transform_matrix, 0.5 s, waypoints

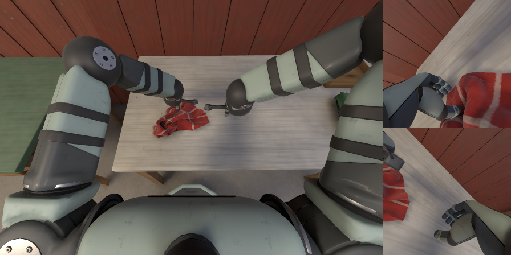R 461 -147 911, 0 0 -100, 96 -29 0, 26, tips 12 20 105, 18 59 105, 3 59 105, -10 59 102. L 566 73 819, 1 0 -100, -98 -18 -1, 36, tips 12 -15 104, 18 -64 105, 3 -64 105, -10 -64 102. Base. Head 0 62. Camera 119 0 1412, 47 0 -88, 0 -100 0
right matrix: 0.288 0.958 -0.004 0.461 0.958 -0.288 -0.001 -0.147 -0.002 -0.004 -1.000 0.911; gripper: 0.026; thumb: 0.012 0.020 0.105; index: 0.018 0.059 0.105; middle: 0.003 0.059 0.105; ring: -0.010 0.059 0.102
left matrix: 0.184 -0.983 0.012 0.566 -0.983 -0.184 0.000 0.073 0.003 -0.012 -1.000 0.819; gripper: 0.036; thumb: 0.012 -0.015 0.104; index: 0.018 -0.064 0.105; middle: 0.003 -0.064 0.105; ring: -0.010 -0.064 0.102
base: 0.000 0.000 0.000
head: 0.001 1.082

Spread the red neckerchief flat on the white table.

right matrix: 0.288 0.957 -0.004 0.461 0.958 -0.288 -0.001 -0.148 -0.003 -0.004 -1.000 0.911; thumb: 0.012 0.020 0.104
left matrix: 0.184 -0.983 0.012 0.566 -0.983 -0.184 0.000 0.074 0.002 -0.012 -1.000 0.812
